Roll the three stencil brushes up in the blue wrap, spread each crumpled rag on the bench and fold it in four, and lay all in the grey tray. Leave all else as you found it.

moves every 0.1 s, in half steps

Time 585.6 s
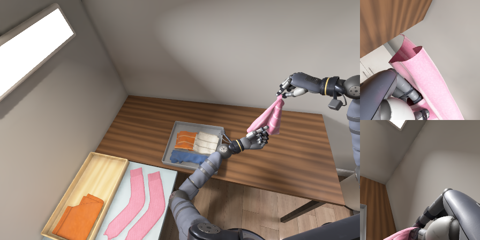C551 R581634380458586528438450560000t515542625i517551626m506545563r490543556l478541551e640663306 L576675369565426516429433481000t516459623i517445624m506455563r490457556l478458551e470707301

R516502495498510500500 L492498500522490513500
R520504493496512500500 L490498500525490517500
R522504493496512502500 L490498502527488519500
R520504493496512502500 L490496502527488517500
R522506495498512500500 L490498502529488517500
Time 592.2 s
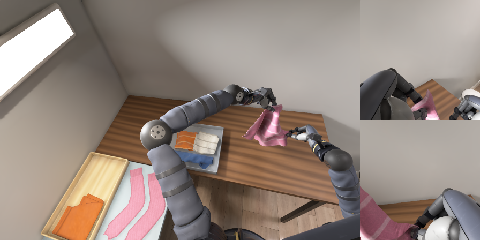C551 R598680362447569549560489580000t515542625i517552626m506545563r490543556l478541551e638709272 L576644372556578472441513420000t514457622i517447624m506455563r490457556l478458551e468606324

R458500496503516530500e450524496 L522464489496518506500e525516519
R464498497501512524500e466514499 L520470489496516504500e525510515
R474498497501510516500e482506501 L516480491496512502500e520510511
R486498499502506508500e492502502 L508490494
L502496498500502500500
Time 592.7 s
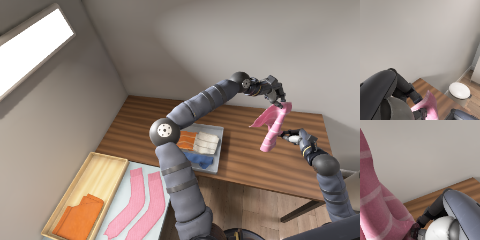C551 R590679362441558557569499573000t515542625i517552626m506545563r490543556l478541551e630713271 L580638370550578463432509427000t513456622i517447624m506455563r490457556l478458551e473609327

hold
L500500500
hold
hold
L500500502
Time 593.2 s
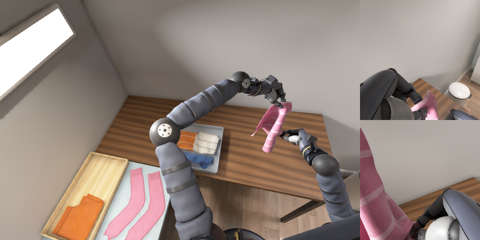C551 R590679362441557557569500572000t515542625i517552626m506545563r490543556l478541551e630713271 L580638370550578463432509428000t513456622i517447624m506455563r490457556l478458551e473609327

L500502502
hold
hold
hold
hold
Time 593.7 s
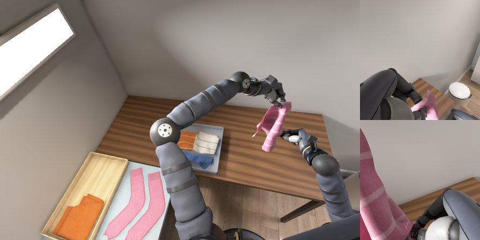C551 R590679362441557557569500573000t515542625i517552626m506545563r490543556l478541551e630713271 L580638370549578463432509428000t513456622i517447624m506455563r490457556l478458551e473609327

hold
hold
hold
hold
hold
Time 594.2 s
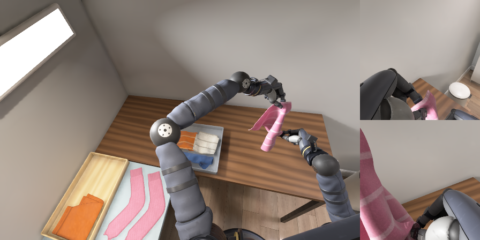C551 R590679362441557557569500573000t515542625i517552626m506545563r490543556l478541551e630713271 L580638370550578463432509428000t513456622i517447624m506455563r490457556l478458551e473609327

hold
hold
hold
hold
hold
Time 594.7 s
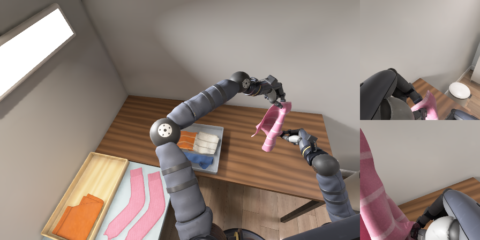C551 R590679362441557557569500573000t515542625i517552626m506545563r490543556l478541551e630713271 L580638370550578463432509428000t513456622i517447624m506455563r490457556l478458551e473609327

hold
hold
hold
hold
hold
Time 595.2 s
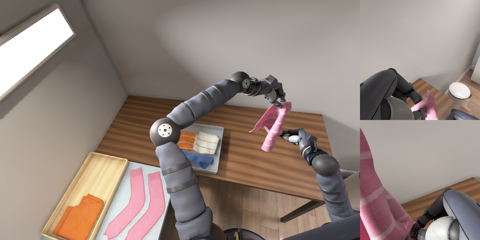C551 R590679362441557557569500573000t515542625i517552626m506545563r490543556l478541551e630713271 L580638370550578463432509428000t513456622i517447624m506455563r490457556l478458551e473609327

hold
hold
hold
hold
hold
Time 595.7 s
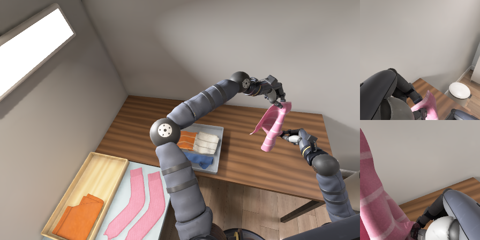C551 R590679362441557557569500573000t515542625i517552626m506545563r490543556l478541551e630713271 L580638370550578463432509428000t513456622i517447624m506455563r490457556l478458551e473609327

hold
hold
hold
hold
hold
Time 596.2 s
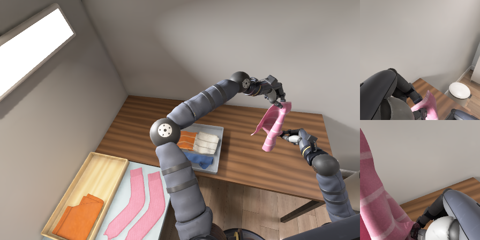C551 R590679362441557557569500573000t515542625i517552626m506545563r490543556l478541551e630713271 L580638370550578463432509428000t513456622i517447624m506455563r490457556l478458551e473609327

hold
hold
hold
hold
hold
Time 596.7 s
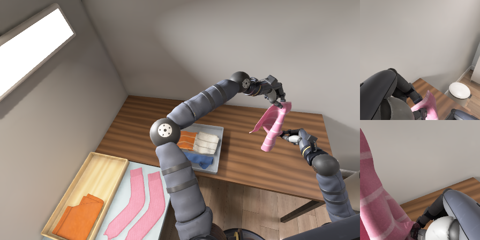C551 R590679362441557557569500573000t515542625i517552626m506545563r490543556l478541551e630713271 L580638370550578463432509428000t513456622i517447624m506455563r490457556l478458551e473609327

hold
Rt503528486i505471485m500500501l500500501
Rt501514493i502486493m500499505r500499502l501499503
Rt500498499i499502499m500499509r500498505l501498507
Rt500492500i499511501m500501508r500498509l500499505
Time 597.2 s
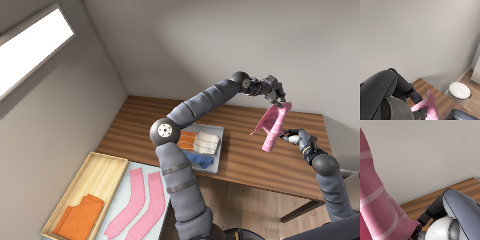C551 R590679362441557557569500573000t515540624i516554625m506544569r490541560l479540556e630713271 L580638370550578463432509428000t513456622i517447624m506455563r490457556l478458551e473609327

Rt500492500i499508500m500500506l500499503
Rt500493501i499506500m500500502l500500502
Rt500498500i500501499m500499501
Ri500499500m500499501r500500501l500500502
Rt501498500i500502500
